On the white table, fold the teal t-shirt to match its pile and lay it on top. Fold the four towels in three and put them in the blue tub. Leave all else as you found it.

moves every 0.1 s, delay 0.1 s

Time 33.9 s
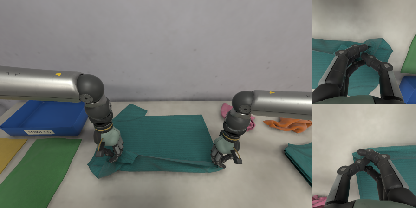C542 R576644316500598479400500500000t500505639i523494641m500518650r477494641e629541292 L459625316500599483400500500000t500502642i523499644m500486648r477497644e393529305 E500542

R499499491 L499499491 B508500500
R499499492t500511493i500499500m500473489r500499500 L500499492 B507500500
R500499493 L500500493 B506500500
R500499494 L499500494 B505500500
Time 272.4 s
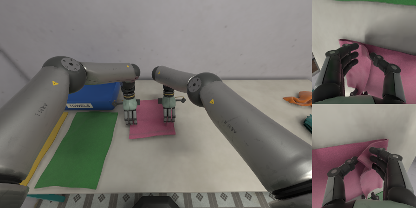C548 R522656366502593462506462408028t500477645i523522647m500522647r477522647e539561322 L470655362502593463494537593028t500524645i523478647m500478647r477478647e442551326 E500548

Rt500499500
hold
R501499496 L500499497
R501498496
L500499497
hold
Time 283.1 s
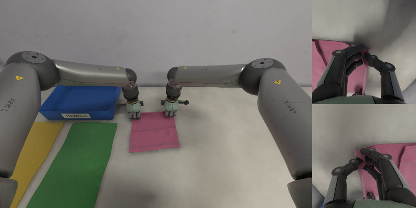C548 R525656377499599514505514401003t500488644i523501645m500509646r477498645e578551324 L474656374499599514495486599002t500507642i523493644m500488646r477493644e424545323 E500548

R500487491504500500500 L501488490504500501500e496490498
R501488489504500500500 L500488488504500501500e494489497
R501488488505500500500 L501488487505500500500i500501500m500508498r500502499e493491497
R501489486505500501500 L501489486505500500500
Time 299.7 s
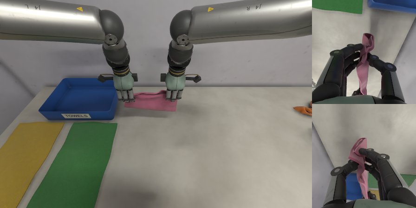C548 R523603360500599514499514401005t500486644i523497645m500509647r477501645e584512313 L473603360500599514500486599008t500510642i523489645m500485647r477489645e414511309 E500548

hold
hold
hold
R501499498
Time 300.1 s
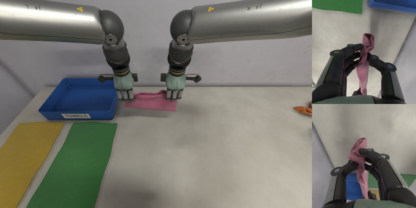C548 R523603360500599514499514401005t500486644i523497645m500509647r477501645e584512312 L473603360500599514500486599008t500510642i523489645m500485647r477489645e414511309 E500548

hold
hold
hold
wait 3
B501503500
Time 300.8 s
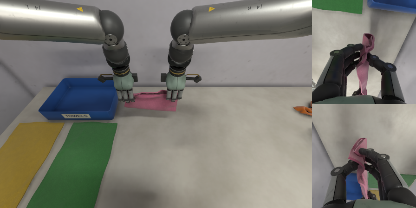C548 R523603359500599514499514401005t500486644i523497645m500509647r477501645e584512312 L473603360500599514500486599008t500510642i523489645m500485647r477489645e414511309 E500548

B502510500
B504520500
B506529500
R495499500500500499500 B508536500
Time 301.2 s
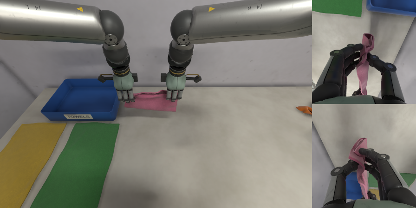C548 R522603360499599514499514401005t500486644i523497645m500509647r477501645e582512313 L472603360499599514500486599008t500510642i523489645m500485647r477489645e412511310 E500548

B510543500
B511551500
B512556500
R498499498 B513560500
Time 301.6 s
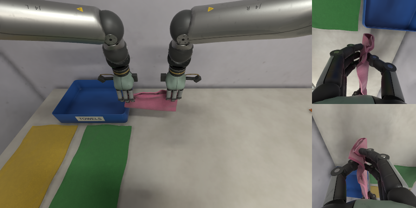C548 R523603360500599514499514401005t500486644i523497645m500509647r477501645e583512312 L473603360500599514500486599008t500510642i523489645m500485647r477489645e413511309 E500548

B514563500
B515567500
B515568500
B514567500
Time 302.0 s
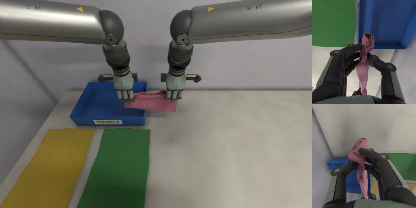C548 R523603359500599514499514401005t500486644i523497645m500509647r477501645e584511312 L473603360500599514500486599008t500510642i523489645m500485647r477489645e414511309 E500548

B514567500
B514564499
L501498498500501500500 B514561499
B512556500
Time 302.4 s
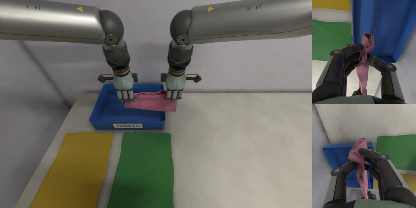C548 R523603359500599514499514401005t500486644i523497645m500509647r477501645e584511312 L473603360500599514501486599008t500510642i523489645m500485647r477489645e414511309 E500548

B511551501
B510545500
B508537500
B506530500
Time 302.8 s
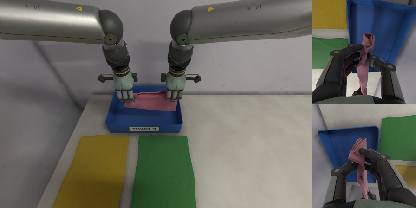C548 R523603359500599514499514401005t500486644i523497645m500509647r477501645e585511312 L473603360501599514501486599008t500510642i523489645m500485647r477489645e415511309 E500548

B505521500
B503512500
hold
hold
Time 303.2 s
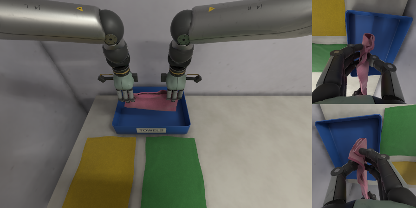C548 R523603359500599514499514401005t500486644i523497645m500509647r477501645e585511312 L473603360500599514501486599008t500510642i523489645m500485647r477489645e415511309 E500548

hold
hold
hold
hold
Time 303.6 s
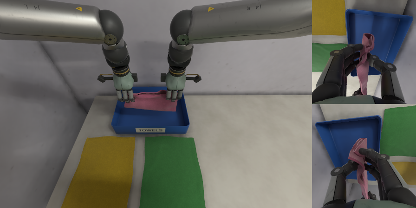C548 R523603359500599514499514401005t500486644i523497645m500509647r477501645e584511313 L473603360500599514501486599008t500510642i523489645m500485647r477489645e413511309 E500548

hold
hold
R501500506501500500500 L501499506501500500500
R501500514502501500500 L500500514502500500500
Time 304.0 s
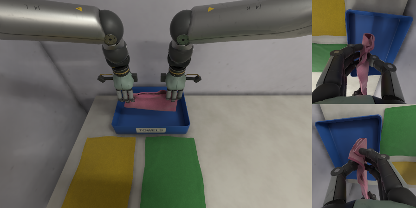C548 R523603361500599514499514401005t500486644i523497645m500509647r477501645e583512313 L473603361500599515501485599008t500510642i523489645m500485647r477489645e414511310 E500548

R500502518502501500500 L500502518502500500500
R500503520503500500500 L500502519503500500500
R500503520503500500500 L500503519503500500500
R501503520503500500500 L500503520503500500500
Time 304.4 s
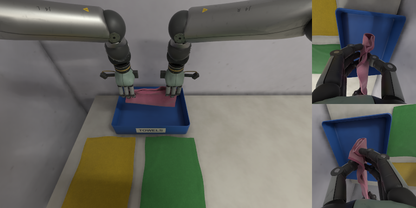C548 R523604370500598518499518402005t500486644i523497645m500509647r477501645e580514314 L473604370500598518501482598008t500510642i523489645m500485647r477489645e417513311 E500548

R501505520503500500500 L500505520503500500500
R500507521504500500500 L500507521503500500500
R500508522504500500500 L500508522503500500500
R501509522503500500500 L500508522504500500500
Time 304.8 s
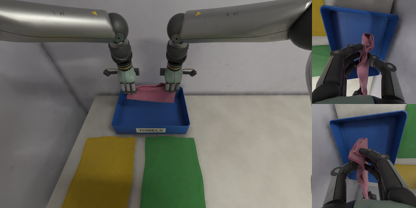C548 R523607380500598522499522402005t500486644i523497645m500509646r477501645e577517317 L473607380500598521501479598008t500510642i523489645m500485647r477489645e421516314 E500548

R500510521503500500500 L500509521
R500510521503500500500 L500510520503500500500
R501511521503500500500 L500512520503500500500
R501512521503500500500 L500513521503500500500
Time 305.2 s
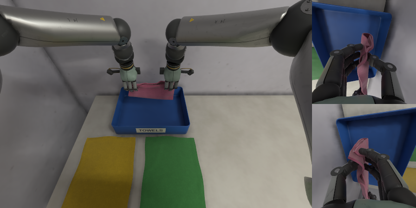C548 R523612389500597525499525403005t500486644i523497645m500509646r477501645e572521319 L473612390500597525501475597008t500510642i523489645m500485647r477489645e425520318 E500548

R500516522503500500500 L500515522503500500500e516514509
R500518522 L500518522e518516509
R501521520502500501500 L500521521502500500500e517519509
R500522518503500501500 L500523518503500500500
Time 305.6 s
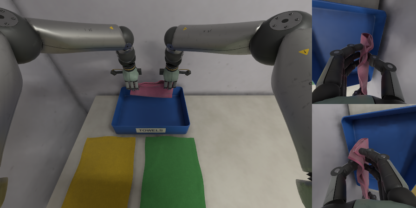C548 R523621399500596528499528404005t500486644i523497645m500508646r477501645e567529322 L473621400500596528501472596008t500510643i523489645m500485647r477489645e432527321 E500548

R500524512503500500500 L500523512503500500500
R500524506504500500500 L500524506504500500500
R501526501505500500500 L500526501505500500500
R501527498506500500500 L500527497506500500500
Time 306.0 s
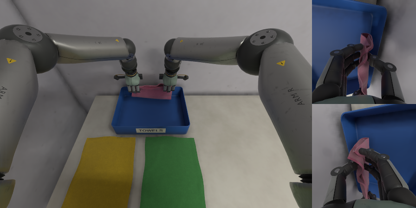C548 R523632404500595533499533405005t500486644i523497645m500508646r477501645e565536324 L473632404500595532501468595008t500510643i523490645m500485647r477489645e433534323 E500548

R500526495506500500500e503513502 L500525495506500500500
R500524492506500500500 L500524492506500500500
R500521487506500500500e511514501 L500522487506500500500t500492497
R501519482505500500500e516517501 L499519482506500500500e483518499
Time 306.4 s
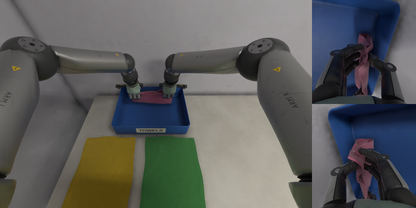C548 R523643401500591541500541409005t500486644i523497645m500508646r477501645e569541324 L473643401500591540501460591008t500510643i523490645m500485647r477489645e429540323 E500548

R501516479505500500500 L500516479505500500500e480520498
R501515479505500500500 L500516479505500500500i500502500e483520498
R500514480505500500500 L500514480505500500500e487516498
R501514482504501500500 L500513481504500500500r500503499e490511497
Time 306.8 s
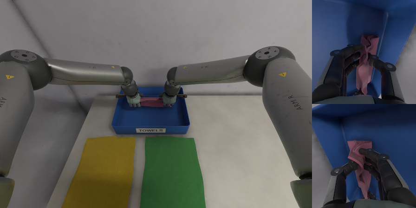C548 R523650393500588547500547412005t500486644i523497645m500508646r477501645e575545324 L473650393500588547501453588008t500510643i523490645m500485647r477489645e420547322 E500548

R500512482504500500500 L500512483504500500500i500503499e493508497
R500511482504500500500 L500511483504500500500m500508497r500504499e496507500
R501509484503500500500 L500509483503500500500t500491496
R501507486503500500500 L500507485502500500500
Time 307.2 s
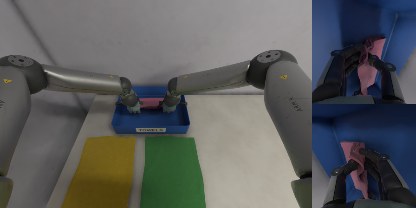C548 R523655386500585552500552415005t500486644i523497645m500508646r477500645e577547324 L473655386500585552500448585008t500510643i523490645m500485646r477490645e417549321 E500548

R500505491 L500504491
R500501496 L500500497501500500500
hold
hold
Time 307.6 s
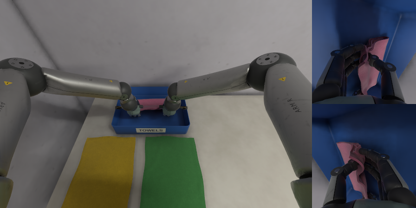C548 R523656384501585553500553415005t500486644i523497645m500508646r477500645e577548324 L473656384500585553500447585007t500510643i523491645m500485646r477490645e417550321 E500548

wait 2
R501500496498500500500 L500500495498500500500
R501501492496500500500 L500501492496500500500
R500500493496500500500t500509497i500501500m500495498r500501500 L500500493496500500500m500508498
R500499495497500500500t500505499i500508501m500499499r500506501 L500499496497500500500r500503499
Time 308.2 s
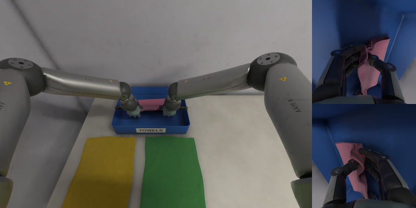C548 R523657382500587550500550413005t500486644i523497645m500508646r477500645e578548324 L473657382500587550500450587007t500510643i523490645m500485646r477490645e416550321 E500548

R500498497497500500500t500498501i500514501m500506500r500513502 L500498497497500500500t500495498i500501500m500506498r500501500
R500498497497500501500t500501501i500513502m500502500r500510502 L500498496497500500500t500501500i500497501m500502499r500498501
R500498497497500501500t500497501i500515501m500504500r500511501 L500498496497500500500t500509502i500492502m500497500r500492502
R501498496497500500500t500499500i500507501m500501500r500504500 L500498497497500500500t500506502i500495502m500501500r500495501
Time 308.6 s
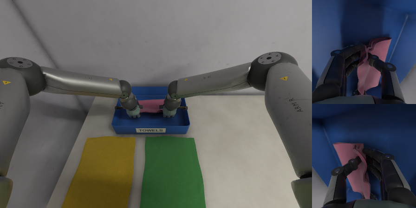C548 R523657381500589546499546411009t500486645i523509646m500513647r477511647e578548324 L473657381500589546500454589009t500512644i523489645m500485647r477489646e417549321 E500548

R501498496497500500500t500496500i500506500m500504500r500505500 L500498497497500500500t500509502i500493501m500497500r500493501
R500499497497500500500t500499500i500501500m500501500r500501500 L500499497497500500500t500504501i500498500m500500499r500498500
R500499497497500500500t500496500i500503500m500504500r500503500 L500499497497500500500t500505500i500496500m500496500r500496500
R500499497497500500500t500499500i500501500m500501500r500501500 L501498496497500500500t500501500i500499500m500499500r500500499
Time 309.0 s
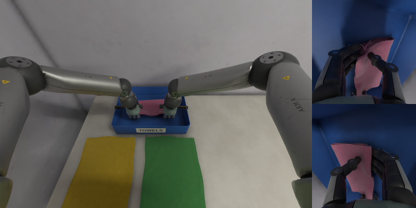C548 R523657379500591542499542409014t500483645i523516647m500515647r477516647e578547324 L473657380500591542500458591018t500519645i523483647m500483646r477483647e417549321 E500548

R500498497497500500500t500495500i500504500m500504500r500504500 L501498496497500500500t500503499i500496500m500496500r500497499
R500498496497500500500t500499500i500501500m500501500r500501500 L500498496497500500500t500501500i500499500m500499500r500499500
R500497494495500500500t500496500i500504500m500504500r500504500 L500498495496500500500t500504500i500496500m500496500r500495500
R500496493494500500500t500499500i500501500m500501500r500501500 L500497493494500500500t500501500i500499500m500499500r500498500
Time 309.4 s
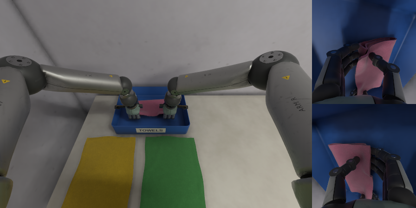C548 R523656378500593537499537407020t500480645i523518647m500518647r477518647e578547324 L473656378500593537501463593023t500521645i523480647m500480647r477481646e417548321 E500548

R500496493494500500500t500496500i500504500m500504500r500504500 L500496493493500500500t500505500i500496500m500495500r500495500
R500497492493500500500t500499500i500501500m500501500r500501500 L500496493493500500500t500501500i500499500m500499500r500499500
R500497492493500500500t500496500i500504500m500504500r500504500 L500497492493500500500t500504500i500496500m500496500r500496500
R500497492493500500500t500499500i500501500m500501500r500501500 L501497492493500500500t500501500i500499500m500499500r500499500
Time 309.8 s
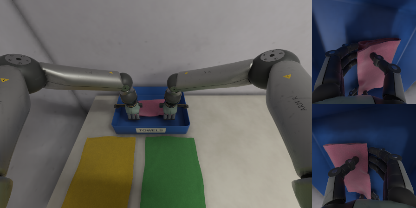C548 R523655375500596527499527404025t500478645i523521647m500521647r477521647e577546324 L473655375500596527501473596029t500524645i523477647m500477647r477477646e418547322 E500548

R500496492493500500500t500496500i500504500m500504500r500504500 L501497492493500500500t500505500i500496500m500496500r500496500
R500496493494500500500t500493500i500506500m500506500r500506500 L501496493494500500500t500507500i500493500m500493500r500493500
R501498495496500500500t500490500i500509500m500510500r500509500 L500497495t500510500i500490500m500490500r500490500
Rt500488500i500511500m500511500r500511500 L500498498499500500500t500510500i500490500m500490500r500490500
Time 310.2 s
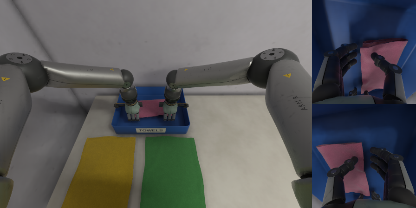C548 R523654372500598518499518402034t500473645i523525647m500525647r477526647e577545324 L473654372500598518500482598039t500529645i523472647m500472647r477472646e419547322 E500548

Ri500509500m500509500r500509500
hold
R500499499
hold
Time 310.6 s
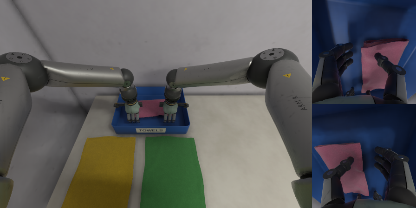C548 R523654372500598517499517402053t500464645i523535647m500535647r477535647e577546324 L473654372500598518501482598055t500537645i523464647m500464647r477464646e419547322 E500548

R500499500
R500500500
hold
hold
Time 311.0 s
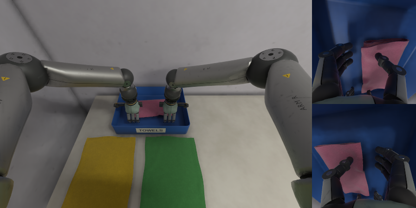C548 R523655372500598517499517402054t500463645i523535647m500535647r477536647e576546324 L473654372500598518501482598055t500537645i523464647m500464647r477464646e419547322 E500548

hold
R500490499499500500500 L500492499499500500500
R500482499498500500500 L500483498498500500500
R500476497498500500500 L500476497498500500500
R500473495498500500500 L500474496498500500500
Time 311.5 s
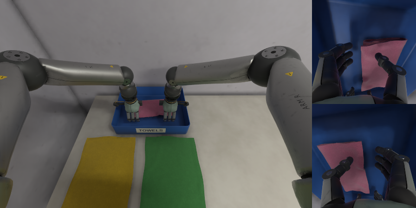C548 R523650372500599516499516401054t500463645i523535647m500535647r477536647e577542324 L473650372500599516501484599055t500537645i523464647m500464647r477464646e419543321 E500548

R501471493497500500500 L500471494497500500500e501483498
R501470490e501480496 L501469490e499480497
R501470485498500500500e505479495 L501469485498500501500
R501471479497500500500 L500472479497500501500
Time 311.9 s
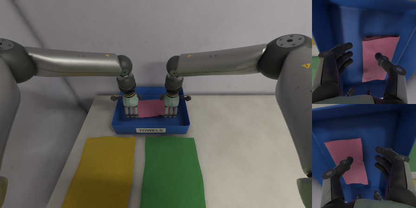C548 R523637368500599513499513401054t500463645i523536647m500535647r477536647e580533321 L473637369500599513501487599055t500537645i523464647m500464647r477464646e417535319 E500548

R502476473497500499500 L501476473497500500500
R503482468497500499500t500499500i500501500m500501500 L501481468497500500500
R503488465 L501489465
R504493463497500500500 L502494463498500500500
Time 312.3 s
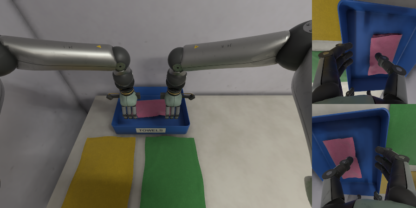C548 R524628357500600509499509400055t500463645i523536647m500536647r477536647e585528319 L473628357500600509501491600055t500537645i523464647m500464647r477464646e412530317 E500548

R504498464 L502498463497500500500e494495496
R504502464497500500500 L502501464497500500500e499488496
R504504465497500500500 L502504466497500500500e500492497
R504505468497500500500 L502505468497500500500e498499499
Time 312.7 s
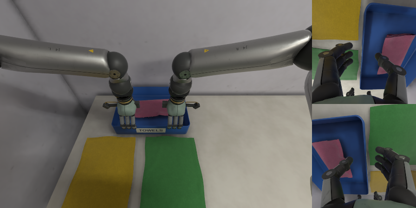C548 R525628341500600506499506400055t500463645i523536647m500536647r477536647e590528317 L474628341500600506501494600055t500537645i523464647m500464647r477464646e410527315 E500548

R504506471497500500500 L501505470497500500500
R503506473497500500500 L501505473497500500500
R503506476497500500500 L501506477
R503504481 L502505481498500500500
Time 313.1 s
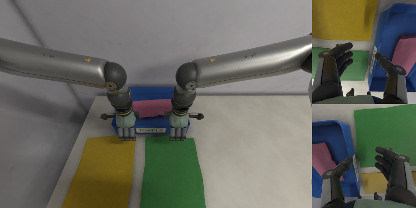C548 R526631329500600502499502400055t500463645i523536647m500536647r477536647e593530317 L474631329500600502500498600055t500537645i523464647m500464647r477464646e408528315 E500548

R502502489499500500500 L501503488
R500500496
L500499499
hold
